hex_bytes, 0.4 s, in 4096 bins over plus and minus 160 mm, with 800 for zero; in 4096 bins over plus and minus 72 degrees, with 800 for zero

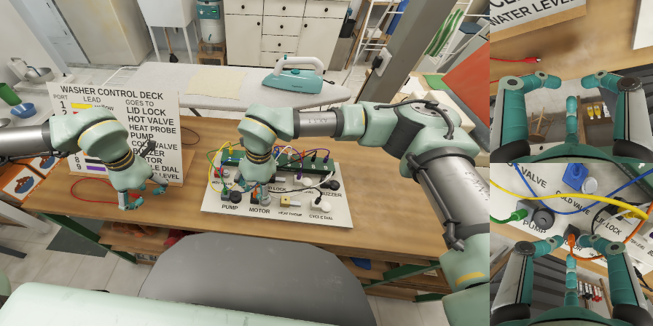R 32 501 306, 0 100 -1, 99 0 -12, 30, tips 0 -23 146, 19 12 146, -20 12 147. L -274 492 280, 0 100 0, 99 0 17, 34, tips 0 25 132, 21 -13 132, -22 -12 132. Base. Camera 1405, 0 78 63, 100 0 0

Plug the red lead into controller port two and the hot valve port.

7F18853CB800800800C338008008008008008008008008007FF801809800800800C1F800800800800800800800800800800800800
